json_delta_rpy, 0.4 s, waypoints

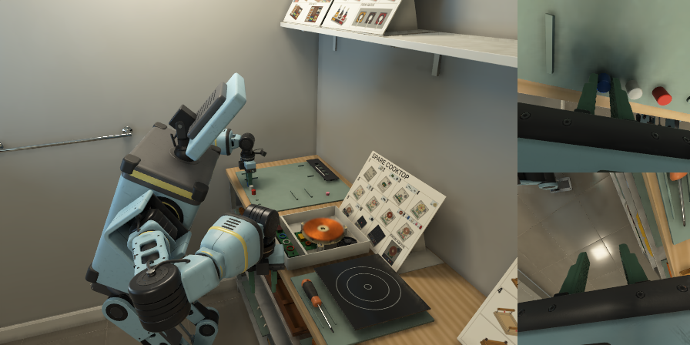R 352 -309 151, -1 1 -100, 100 5 -1, 44. L 261 575 30, 0 0 -100, 31 -95 0, 18. Base. Camera 395 -1115 855, -5 91 -42, 100 3 -4

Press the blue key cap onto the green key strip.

{"left": {"position": {"x": 4.3, "y": -13.4, "z": 55.4}, "grip": 0.00}, "base": {"forward": 0.0, "left": 0.1, "turn_left": 0.0}}
